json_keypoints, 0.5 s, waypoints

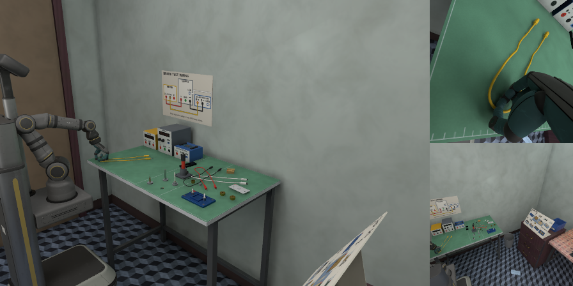R 298 26 1, -29 10 -95, 75 -59 -29, 0, tips 15 32 91, 16 43 92, 5 38 52. Base. Camera -496 -1553 649, 71 63 -30, 67 -74 2
{"arm": {"points": [332.7, 13.6, 115.0, 290.5, 31.9, 3.8, 305.5, 20.1, -2.1], "thumb": [14.9, 31.8, 90.6], "index": [16.1, 42.5, 92.1], "middle": [5.3, 37.7, 52.5]}, "base": [0.0, 0.0, 0.000]}

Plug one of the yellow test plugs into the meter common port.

{"arm": {"points": [332.5, 13.3, 113.8, 285.1, 35.4, 4.6, 309.8, 16.0, -5.1], "thumb": [13.9, 20.5, 91.2], "index": [14.1, 58.3, 91.3], "middle": [5.3, 36.6, 58.5]}, "base": [0.1, -0.4, 0.000]}
